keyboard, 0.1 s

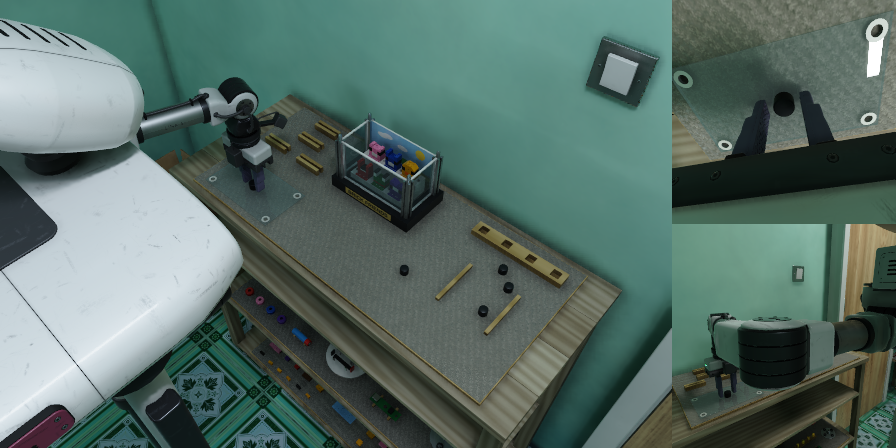R -218 914 937, 0 100 -1, 71 0 -70, 34. Base. Camera 946, -3 75 66, 100 4 0

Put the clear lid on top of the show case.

> f1
